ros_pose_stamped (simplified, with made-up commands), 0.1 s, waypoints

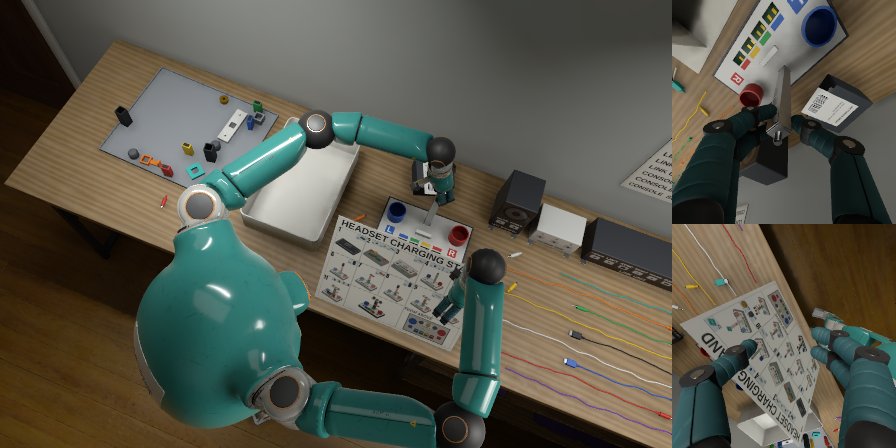R 476 -212 327, -2 -2 -100, -97 -25 2, 60, tips 0 -39 146, 12 38 147, -12 38 146. L 657 87 218, 22 -6 -97, 13 99 -3, 13, tips 0 15 145, 12 -16 146, -12 -15 146. Base. Camera 20 -350 1492, 24 34 -91, 88 -47 6
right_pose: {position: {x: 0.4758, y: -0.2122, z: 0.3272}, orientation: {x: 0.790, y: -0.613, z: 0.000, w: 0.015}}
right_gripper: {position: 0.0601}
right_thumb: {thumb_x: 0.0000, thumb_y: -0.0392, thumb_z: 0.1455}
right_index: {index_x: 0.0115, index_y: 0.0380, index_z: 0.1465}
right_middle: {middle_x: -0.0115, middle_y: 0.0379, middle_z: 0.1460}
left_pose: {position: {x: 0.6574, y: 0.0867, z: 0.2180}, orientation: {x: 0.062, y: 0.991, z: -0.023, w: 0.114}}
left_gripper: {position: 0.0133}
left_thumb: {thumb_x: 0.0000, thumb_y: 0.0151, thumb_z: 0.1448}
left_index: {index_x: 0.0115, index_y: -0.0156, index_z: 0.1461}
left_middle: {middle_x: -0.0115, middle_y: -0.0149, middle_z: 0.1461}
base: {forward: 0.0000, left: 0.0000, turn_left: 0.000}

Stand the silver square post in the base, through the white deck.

right_pose: {position: {x: 0.4758, y: -0.2122, z: 0.3269}, orientation: {x: 0.789, y: -0.615, z: 0.000, w: 0.014}}
right_gripper: {position: 0.0599}
right_thumb: {thumb_x: 0.0000, thumb_y: -0.0392, thumb_z: 0.1456}
right_index: {index_x: 0.0115, index_y: 0.0384, index_z: 0.1466}
left_pose: {position: {x: 0.6572, y: 0.0865, z: 0.2171}, orientation: {x: 0.062, y: 0.991, z: -0.023, w: 0.113}}
left_gripper: {position: 0.0001}
left_thumb: {thumb_x: 0.0000, thumb_y: -0.0046, thumb_z: 0.1354}
left_index: {index_x: 0.0115, index_y: 0.0022, index_z: 0.1382}
left_middle: {middle_x: -0.0115, middle_y: 0.0003, middle_z: 0.1397}
base: {forward: 0.0001, left: 0.0001, turn_left: 0.000}
